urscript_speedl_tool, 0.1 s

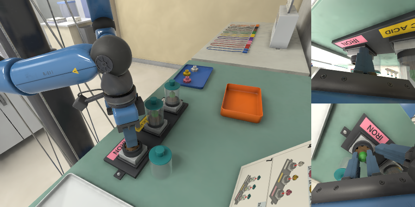R -88 325 305, 0 100 0, -32 0 95, 20. L -103 362 353, 18 78 -60, 96 0 30, 0. Base. Camera 403, -4 58 82, 100 7 0

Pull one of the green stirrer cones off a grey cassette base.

speedl(in_tool([-0.003, -0.002, -0.022, 0.00, 0.00, 0.00]), a=5) # right
rq_move(255) # right
speedl(in_tool([0.000, 0.000, 0.000, 0.00, 0.00, 0.00]), a=5) # left
rq_move(255) # left
set_base([0.000, 0.000, 0.00])
